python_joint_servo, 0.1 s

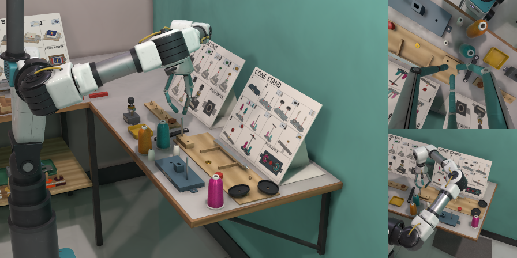R joints 116 17 -110 79 -69 80 144, 575 29 150, 0 -1 -100, -6 100 -1, 24, tips 0 -18 200, 16 9 200, -16 9 199. Torso joints 268. Base. Camera -185 -1948 1037, 34 84 -41, 93 -38 0
arm.servo_j([2.023, 0.290, -1.925, 1.381, -1.200, 1.405, 2.516])
arm.gripper.move(0.024)
arm.move_thumb(0.000, -0.018, 0.200)
arm.move_index(0.016, 0.009, 0.200)
arm.move_middle(-0.016, 0.009, 0.199)
torso.move(0.268)
base.move(0.000, 0.000, 0.000)

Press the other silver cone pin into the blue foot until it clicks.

arm.servo_j([1.980, 0.201, -1.926, 1.293, -1.209, 1.378, 2.518])
arm.move_thumb(0.000, -0.019, 0.200)
arm.move_index(0.016, 0.008, 0.199)
